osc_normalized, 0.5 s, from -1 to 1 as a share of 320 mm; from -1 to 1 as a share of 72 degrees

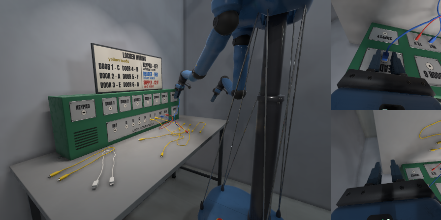R 352 -450 989, 46 7 -88, -15 99 0, 28. L 617 -206 1037, 39 0 -92, -1 100 0, 30. Base. Camera -133 1027 1157, 57 -80 -17, -81 -58 -2

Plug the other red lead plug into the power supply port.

[0.018, 0.019, -0.003, -0.002, 0.005, 0.031, 0.57, -0.210, -0.021, 0.199, -0.005, -0.013, -0.005, 0.37, 0.000, 0.000, 0.000]
